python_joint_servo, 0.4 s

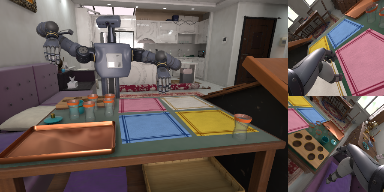R joints 40 131 -24 133 113 -51 26, 352 -376 240, 0 2 -100, 100 -1 0, 96, tips 15 -12 123, 21 106 124, 4 106 125, -13 107 122, -28 104 102. L joints 71 45 -65 104 58 -73 42, 590 158 77, -1 -6 -100, -97 25 0, 55, tips 15 -12 124, 21 -82 125, 4 -82 125, -12 -82 122, -27 -84 109. Torso joints 531. Base. Camera 1399 -272 286, -89 37 -26, 38 93 0
right.servo_j([0.706, 2.279, -0.419, 2.325, 1.980, -0.883, 0.447])
right.gripper.move(0.096)
right.move_thumb(0.015, -0.012, 0.123)
right.move_index(0.021, 0.106, 0.124)
right.move_middle(0.004, 0.106, 0.125)
right.move_ring(-0.013, 0.107, 0.122)
right.move_little(-0.028, 0.104, 0.102)
left.servo_j([1.230, 0.789, -1.137, 1.817, 1.004, -1.269, 0.731])
left.gripper.move(0.055)
left.move_thumb(0.015, -0.012, 0.124)
left.move_index(0.021, -0.082, 0.125)
left.move_middle(0.004, -0.082, 0.125)
left.move_ring(-0.012, -0.082, 0.122)
left.move_little(-0.027, -0.084, 0.109)
torso.move(0.531)
base.move(0.000, 0.000, 0.000)

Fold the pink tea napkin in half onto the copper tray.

right.servo_j([0.785, 2.134, -0.497, 2.293, 1.910, -0.959, 0.544])
left.servo_j([1.232, 0.788, -1.137, 1.817, 1.005, -1.271, 0.731])
left.move_ring(-0.012, -0.083, 0.122)
left.move_little(-0.028, -0.085, 0.109)
torso.move(0.530)
